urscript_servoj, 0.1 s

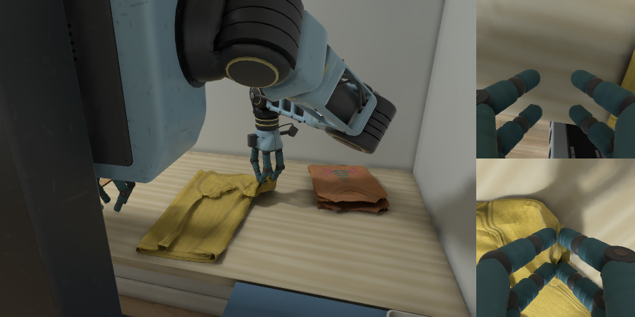R joints 50 34 -63 90 -123 92 5, 488 -161 70, 0 -1 -100, -74 -67 1, 0, tips 19 -6 131, 19 9 132, -19 7 132, -19 -7 132. L joints 62 58 -102 141 -128 81 9, 254 157 72, 0 0 -100, 18 -98 0, 26, tips 18 21 131, 19 -21 131, -19 -21 131, -19 21 131. Torso joints 756. Base. Camera -339 -333 465, 89 27 -38, 28 -96 -2
servoj([0.8672, 0.5920, -1.0932, 1.5706, -2.1421, 1.6044, 0.0895]) # right
rq_move(255) # right
set_thumb([0.019, -0.006, 0.131]) # right
set_index([0.019, 0.009, 0.132]) # right
set_middle([-0.019, 0.007, 0.132]) # right
set_ring([-0.019, -0.007, 0.132]) # right
servoj([1.0873, 1.0087, -1.7773, 2.4611, -2.2256, 1.4051, 0.1503]) # left
rq_move(197) # left
set_thumb([0.018, 0.021, 0.131]) # left
set_index([0.019, -0.021, 0.131]) # left
set_middle([-0.019, -0.021, 0.131]) # left
set_ring([-0.019, 0.021, 0.131]) # left
set_torso([0.756])
set_base([0.000, 0.000, 0.0000])

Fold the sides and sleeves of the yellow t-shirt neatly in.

servoj([0.9182, 0.5658, -1.1020, 1.5595, -2.1131, 1.6295, -0.0332]) # right
set_thumb([0.019, 0.025, 0.109]) # right
set_index([0.019, -0.034, 0.096]) # right
set_middle([-0.019, -0.036, 0.094]) # right
set_ring([-0.019, 0.035, 0.095]) # right
rq_move(196) # left
